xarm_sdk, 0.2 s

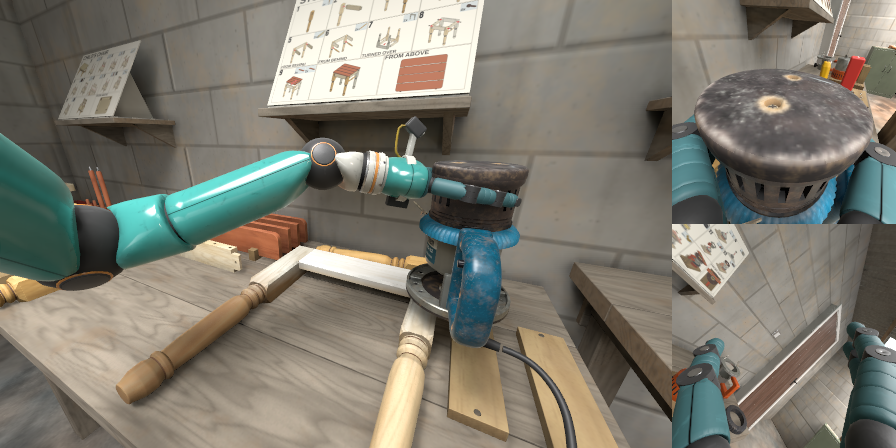R 464 -518 1156, 89 -20 41, -45 -47 76, 126, tips 0 -75 146, 12 74 147, -12 74 147. L 577 179 961, 71 -68 -17, -69 -72 4, 101, tips 0 59 146, 12 -59 146, -12 -60 147. Base. Head 46 19. Camera 173 68 1038, 66 68 -33, 72 -70 0
right.set_servo_cartesian([463.7, -518.5, 1156.2, 61.9, -30.7, 92.7])
right.set_gripper_position(850)
right.move_thumb(0.0, -74.9, 145.6)
right.move_index(11.5, 73.7, 146.7)
right.move_middle(-11.5, 73.7, 146.7)
left.set_servo_cartesian([577.1, 179.3, 960.5, 167.0, -80.0, -30.8])
left.set_gripper_position(679)
left.move_thumb(0.0, 58.6, 145.9)
left.move_index(11.5, -58.5, 146.4)
left.move_middle(-11.5, -59.9, 146.9)
base.move(0.0, 0.0, 0.0)
head.move(45.8, 19.4)

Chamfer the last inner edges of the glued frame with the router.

right.set_servo_cartesian([461.4, -519.4, 1156.7, 61.7, -30.7, 92.8])
right.move_index(11.5, 73.6, 146.8)
right.move_middle(-11.5, 73.6, 146.8)
left.set_servo_cartesian([578.6, 159.6, 974.2, 163.5, -80.2, -28.3])
left.set_gripper_position(580)
left.move_thumb(0.0, 25.7, 145.3)
left.move_index(11.5, -31.6, 147.7)
left.move_middle(-11.5, -32.6, 147.9)
base.move(-0.1, 0.0, 0.0)
